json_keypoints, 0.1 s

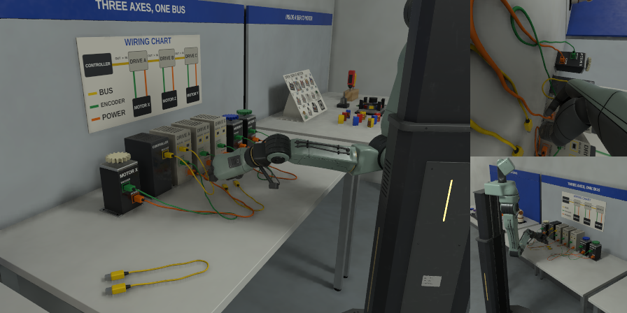R 113 583 51, 77 30 -56, -36 93 0, 12, tips 19 34 149, 21 78 150, 8 53 89, -13 49 79. Base. Camera -1031 438 521, 94 8 -32, 9 -100 0
{"arm": {"points": [21.0, 547.2, 118.4, 119.2, 568.3, 50.8, 107.4, 598.5, 50.8], "thumb": [19.5, 33.9, 148.6], "index": [20.5, 78.1, 150.2], "middle": [8.2, 52.6, 89.1], "ring": [-13.3, 48.7, 79.4]}, "base": [0.0, 0.0, 0.000]}

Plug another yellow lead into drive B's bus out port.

{"arm": {"points": [30.8, 539.4, 106.0, 126.4, 565.2, 37.5, 119.3, 583.9, 37.5], "thumb": [20.5, 45.9, 145.6], "index": [22.5, 66.1, 147.2], "middle": [8.2, 52.6, 87.1], "ring": [-13.3, 48.7, 77.4]}, "base": [-0.1, 0.0, 0.000]}
